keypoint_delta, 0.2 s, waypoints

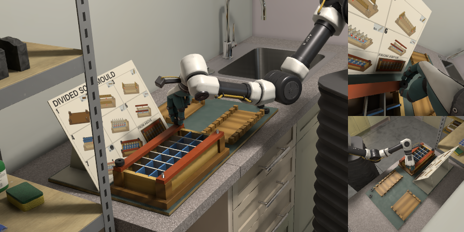R -28 701 1627, 0 100 0, -41 0 91, 21, tips 16 27 124, 24 63 126, 6 63 125, -10 41 61, -21 40 55. Base. Camera 815, -2 39 92, 100 6 0

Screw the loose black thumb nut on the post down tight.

R500500501503500496496500503t500499500i500501500m500501500r500500500l501500501 B500500500
